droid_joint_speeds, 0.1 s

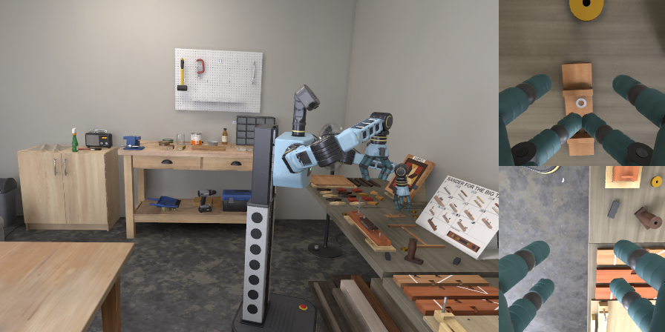R joints 124 63 -95 114 -65 107 -144, 390 -249 348, 0 0 -100, 95 30 0, 50, tips 19 -33 131, 19 33 131, -19 33 131, -19 -33 131. L joints 71 36 -76 51 72 -75 123, 628 338 52, 14 4 -99, 30 -95 0, 48, tips 19 32 131, 19 -32 131, -19 -7 130, -19 7 130. Torso joints 678. Base. Camera 215 -1669 660, -23 95 -21, 97 24 4

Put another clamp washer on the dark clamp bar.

[0.00, 0.00, 0.00, 0.00, 0.00, 0.00, 0.00, 0.55, 0.000, 0.000, 0.000, 0.000, 0.000, 0.000, 0.000, 0.000, 0.000, 0.000, 0.000, 0.000, -0.06, -0.07, 0.01, -0.11, -0.03, 0.07, -0.03, 0.57, 0.000, 0.000, 0.000, 0.000, 0.000, 0.000, 0.000, 0.000, 0.000, 0.000, 0.000, 0.000, 0.000, 0.000, 0.000, 0.00]
